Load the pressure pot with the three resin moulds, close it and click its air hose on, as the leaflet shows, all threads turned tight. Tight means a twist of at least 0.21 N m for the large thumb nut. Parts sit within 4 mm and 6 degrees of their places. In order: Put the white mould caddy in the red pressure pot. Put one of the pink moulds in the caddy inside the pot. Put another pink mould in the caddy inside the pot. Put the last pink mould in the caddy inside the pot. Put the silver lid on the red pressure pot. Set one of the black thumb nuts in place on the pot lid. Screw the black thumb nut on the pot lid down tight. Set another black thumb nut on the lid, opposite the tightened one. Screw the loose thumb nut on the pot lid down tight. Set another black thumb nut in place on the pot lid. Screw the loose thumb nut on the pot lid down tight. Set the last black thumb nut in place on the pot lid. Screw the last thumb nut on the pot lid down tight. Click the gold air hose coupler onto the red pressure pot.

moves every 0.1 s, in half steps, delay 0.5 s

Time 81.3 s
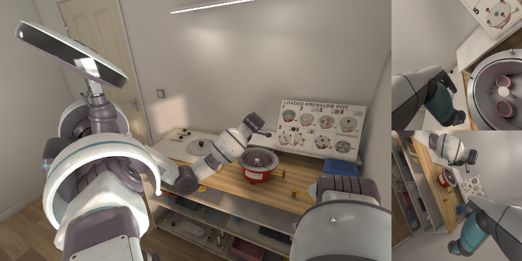C528 R585627340546588495510500599034t521521653i521596655m509554593e498554225 L549662496463593508479500402034t521480653i521404655m508446592e468668438

L424520575501538503500
L422518579501538503500
L422518579501536503500
L420518578501536503500
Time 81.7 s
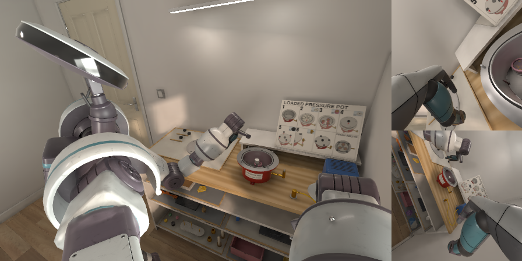C528 R585627341546588495510500599034t521520653i521596655m509554593e498554225 L532666514464591520452500412034t521480653i521404655m508446592e443678461

L421520577504536501500
L423518577504536501500
L424518574502534501500
L430516569502532501500
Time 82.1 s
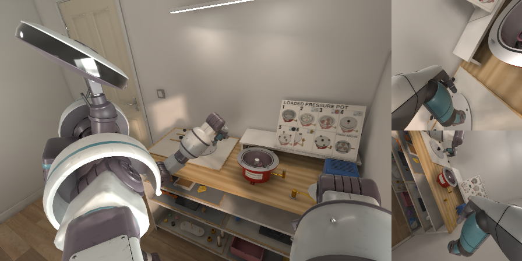C528 R585627340546588495510500599034t521520653i521596655m509554593e498554225 L517670530469590530431500428034t521480653i521404655m508446592e422683471

L444514556502526501500
L461510539502518501500
L479504520500510500500
hold
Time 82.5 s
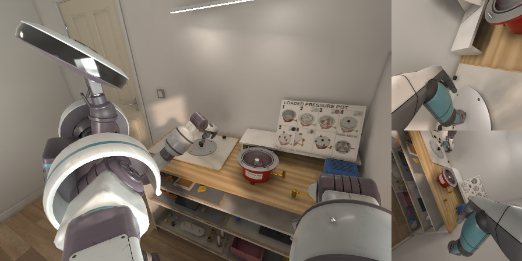C528 R585627340546588495510500599034t521520653i521596655m509554593e498554225 L502673545476589539415500448034t521480653i521404655m508446593e399682479

hold
hold
hold
L501512509
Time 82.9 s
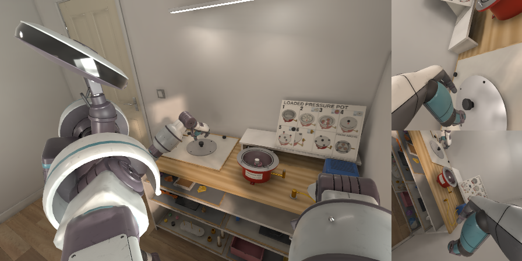C528 R585627341546588495510500599034t521521653i521596655m509554593e498554225 L491675556483588544407500463034t521480653i521404655m508446593e386680484

L504526519
L505540526
L507548526
L504552523
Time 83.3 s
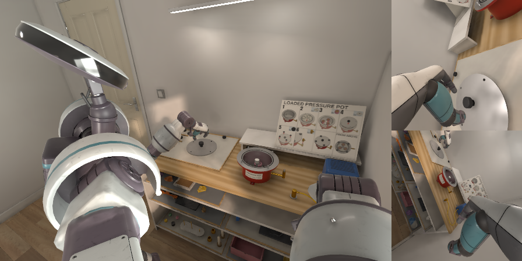C528 R585627340546588495511500599034t521521653i521596655m509554593e498554225 L491675556483588544407500463034t521480653i521404655m508446593e386680484

L502550516
L501542509
L500534504
L501518503
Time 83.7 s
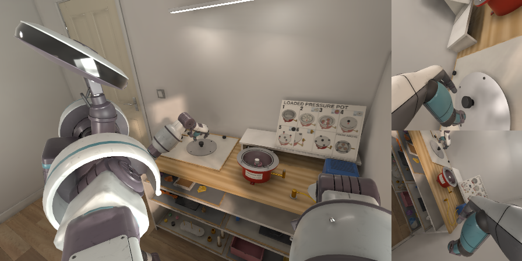C528 R585627340546588495511500599034t521521653i521596655m509554593e498554225 L492680559483588543407500463034t521480653i521404655m508446593e385680484

L500508500
hold
hold
hold
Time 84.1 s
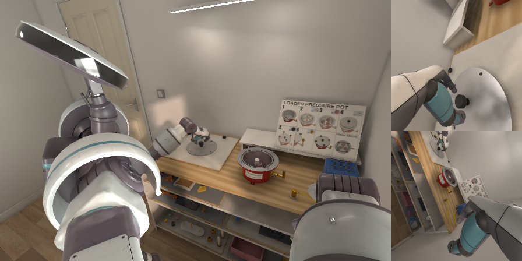C528 R585627340546588495511500599034t521521653i521596655m509554593e498554225 L492691563483588543407500463034t521480653i521404655m508446593e384681481

Lt500499500i500502500
Lt500495500i501505500
hold
Li501505500
Lt500496500i500505500
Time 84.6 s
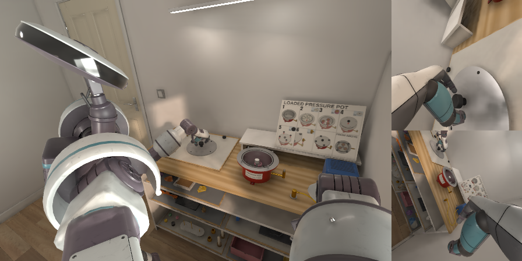C528 R585627340546588495511500599034t521521653i521596655m509554593e498554225 L492692563483588544407500463034t521480653i521404655m508446593e384681481

Li500505500
Lt500497500i500505500
Lt500496500i501505500
Li501505500
Lt500496500i500502500
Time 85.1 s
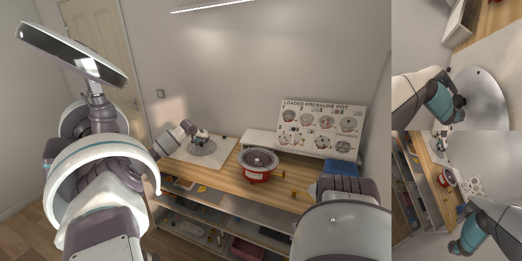C528 R585627340546588495511500599034t521521653i521596655m509554593e498554225 L493692563483588544407500463026t522475653i522410655m508446593e384681481

Lt499496500i499500500
Lt500493499i501509498
Lt502478494i504524493m500500497
Lt504464487i507538485m500501496
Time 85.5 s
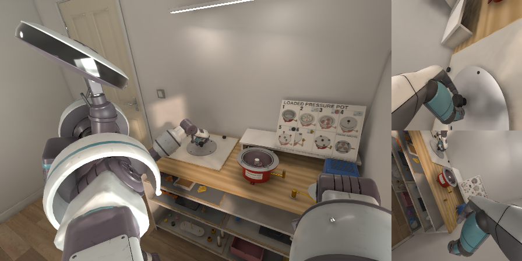C528 R585627340546588495511500599034t521521653i521596655m509554593e498554225 L493692563483588544407500463020t522471653i523416655m508446593e384681481

L500496500t504461485i507540483
L503480499t504460485i507541483m500500496
L507460494m500500496
L524440477502504501500i507541483m500500496
L543426456502506501500i505540482m500500496
L559428437500508500500
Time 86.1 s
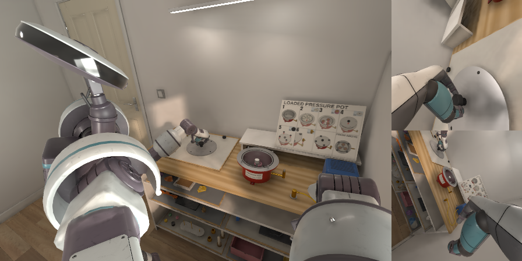C528 R585627340546588495511500599034t521521653i521596655m509554593e498554225 L493692563483588544407500463015t522468653i523418655m508446590e384681481

L568436430500508500500t505460484m500500496
L570448424500510500500
L571448427500510500500m500499497
L569446426498510499500
